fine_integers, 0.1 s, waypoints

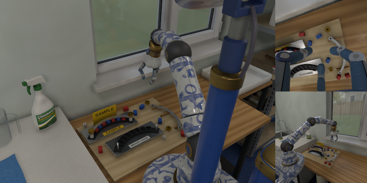R 640 -216 225, 14 6 -99, -72 -68 -14, 45, tips 0 -31 147, 27 15 146, -26 15 146. Base. Camera -281 491 905, 69 -47 -55, -56 -83 1
64010,-21619,22490,-27749,12077,-1571,4510,0,-3056,14660,2672,1527,14639,-2616,1531,14641,0,0,0

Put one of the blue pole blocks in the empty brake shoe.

64883,-21295,19295,-26213,13075,-2774,4537,0,-3059,14658,2624,1518,14633,-2468,1444,14641,-16,1,2
